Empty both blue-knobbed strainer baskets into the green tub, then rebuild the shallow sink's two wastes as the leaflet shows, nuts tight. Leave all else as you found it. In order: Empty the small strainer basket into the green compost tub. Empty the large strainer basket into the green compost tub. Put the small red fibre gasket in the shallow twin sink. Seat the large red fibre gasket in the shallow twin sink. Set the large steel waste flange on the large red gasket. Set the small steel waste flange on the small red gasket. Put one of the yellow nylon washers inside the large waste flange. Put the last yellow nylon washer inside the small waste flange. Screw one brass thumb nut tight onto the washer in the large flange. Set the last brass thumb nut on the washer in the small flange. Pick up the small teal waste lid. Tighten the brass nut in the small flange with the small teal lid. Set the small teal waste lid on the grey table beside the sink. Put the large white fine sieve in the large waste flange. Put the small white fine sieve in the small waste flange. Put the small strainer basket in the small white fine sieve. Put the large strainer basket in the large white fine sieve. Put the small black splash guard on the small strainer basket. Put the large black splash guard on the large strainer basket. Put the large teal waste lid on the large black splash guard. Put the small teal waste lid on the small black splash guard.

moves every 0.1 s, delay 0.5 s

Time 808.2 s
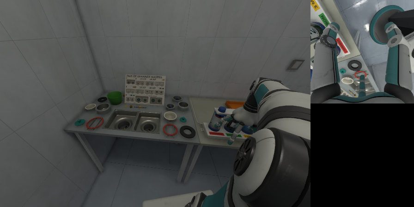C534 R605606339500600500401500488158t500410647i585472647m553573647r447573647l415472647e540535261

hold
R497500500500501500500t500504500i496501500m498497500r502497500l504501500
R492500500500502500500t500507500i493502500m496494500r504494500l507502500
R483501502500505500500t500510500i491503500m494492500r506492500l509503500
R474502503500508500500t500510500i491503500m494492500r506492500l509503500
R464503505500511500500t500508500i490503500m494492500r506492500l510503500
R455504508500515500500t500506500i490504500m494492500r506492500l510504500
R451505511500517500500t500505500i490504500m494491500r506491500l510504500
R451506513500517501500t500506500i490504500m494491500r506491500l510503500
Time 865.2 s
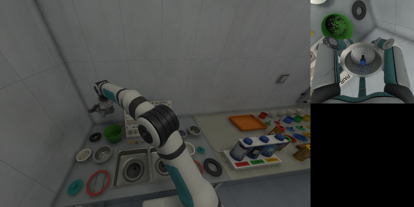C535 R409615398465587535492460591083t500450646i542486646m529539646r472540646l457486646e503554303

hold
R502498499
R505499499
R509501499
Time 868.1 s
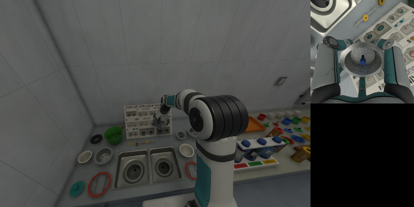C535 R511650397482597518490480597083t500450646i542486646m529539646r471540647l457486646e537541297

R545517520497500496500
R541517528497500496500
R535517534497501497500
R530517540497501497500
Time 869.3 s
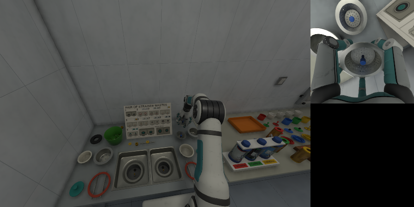C535 R565673425496600504491496600083t500450646i542486646m529539646r471540647l457486646e553568330

R500520499
R500514499
R500510499501500500500
R500507499
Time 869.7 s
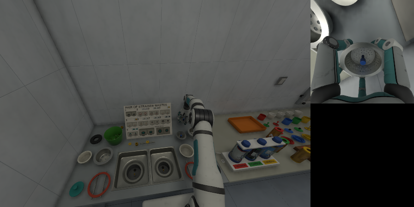C535 R571682439499600500492500600083t500450646i542486646m529539646r471540647l457486646e556589342

R500503499
hold
Ri492502499r505495499
hold
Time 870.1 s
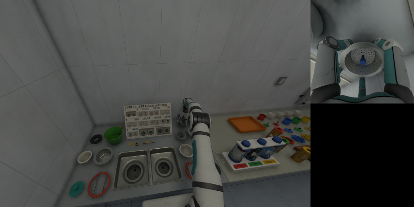C535 R572692440500600500492500600083t500450646i542486646m529539646r471540647l457486646e556595345

hold
hold
R499498499
hold
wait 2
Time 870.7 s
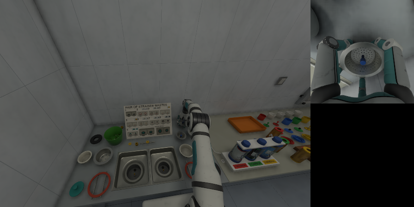C535 R572694440500600500492500600083t500450646i542486646m529539646r472540647l457486646e556596345

Rt500502500i495502499m497496499r503496499l505502499
Rt500501500i499500500m499499500r500499500l501500500
Rt500499500i501500500m500501500r500501500l499500500
Rr500501500
Rt500499500i501500500m501501500r500501500l499500500
Rt500499500r499501500
Rt500496500i504498500m503503500r497503500l496499500
Rt500491500i510497500m505507500r495506500l490496500
Rt500489500i514496500m506509500r494508500l487495500
Rt500489500i514496500m506509500r493508500l486495500
Ri511497500m505507500r495506500l490497500
Rt500497500i506498500m503504500r497504500
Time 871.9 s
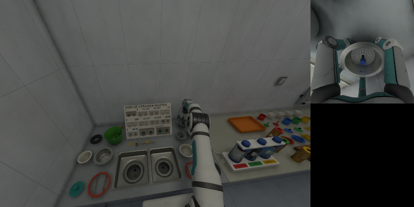C535 R571694440500600500492500600087t500448646i544486647m530541646r470542647l455486646e556596345

hold
hold
hold
hold
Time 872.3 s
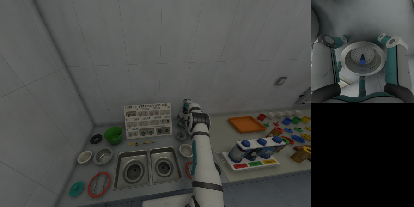C535 R571694440500600500492500600104t500438646i554482647m535548646r465548647l445482646e556596345

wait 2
R500494499
R500487499
R499476497
R498467492
R496464479
R493467466
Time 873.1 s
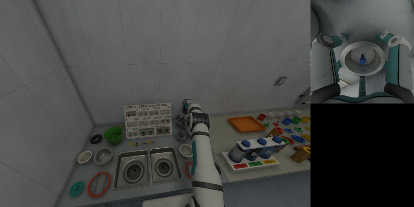C535 R571694440500600500492500600116t500434646i562480647m539553646r461553647l438480646e556596345

R490476456
R488485450
R487490447
R487490448
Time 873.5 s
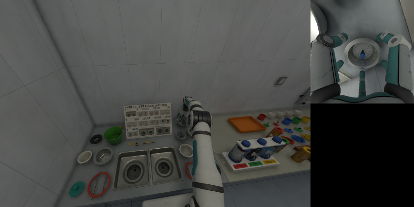C535 R571684439500600501492499600116t500434646i562480647m539553646r461553647l438480646e555589343

R483489450
R477488454
R467487466
R459486481
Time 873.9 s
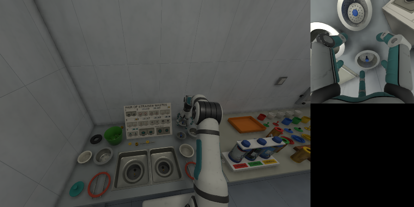C535 R567674422500600501492499600116t500434646i562480647m539553646r461553647l438480646e553567330

R460488496
R466491506
R476495508
R486497505
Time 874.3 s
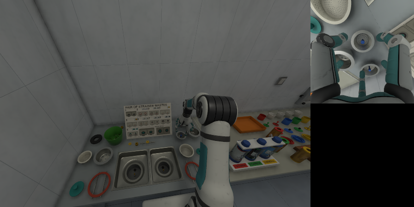C535 R559669400500600501492499600116t500434646i562480647m539553646r461553647l438480646e548551314

R495498502
hold
hold
hold
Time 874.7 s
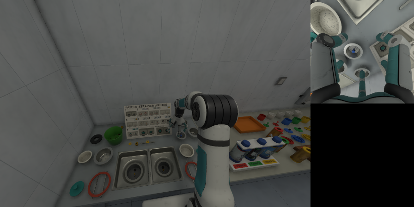C535 R542664397500600501492499600116t500434646i562480647m539553646r461553647l438480646e542548310

hold
hold
R502499500
hold
hold
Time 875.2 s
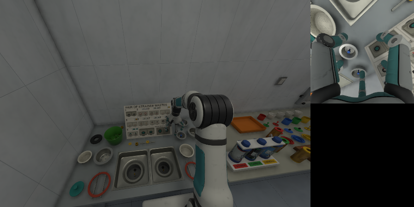C535 R538664399500600500492500600116t500434646i562480647m539553646r461553647l438480646e541549311

hold
B500503500
B500512500
B500524500
B499536500
B499546500
